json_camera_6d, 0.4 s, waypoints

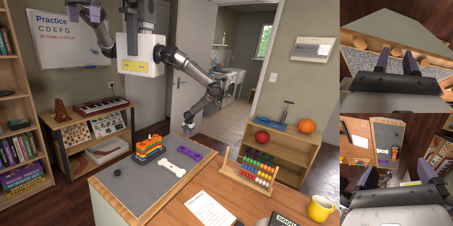R -317 -349 637, -6 92 39, -92 -20 33, 94. L 148 174 1465, -6 92 38, 84 25 -48, 36. Base. Camera 763, 6 -92 -39
{"right": {"position": [-0.317, -0.349, 0.637], "rotation": [-0.378, 0.340, -0.861, -0.924, -0.196, 0.329], "gripper": 0.094}, "left": {"position": [0.148, 0.174, 1.465], "rotation": [0.543, -0.294, 0.786, 0.838, 0.254, -0.483], "gripper": 0.036}, "base": [0.000, 0.000, 0.000]}

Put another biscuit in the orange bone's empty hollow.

{"right": {"position": [-0.317, -0.349, 0.637], "rotation": [-0.378, 0.340, -0.861, -0.924, -0.196, 0.329], "gripper": 0.094}, "left": {"position": [0.147, 0.198, 1.472], "rotation": [0.543, -0.294, 0.787, 0.838, 0.254, -0.483], "gripper": 0.036}, "base": [0.000, 0.000, 0.000]}
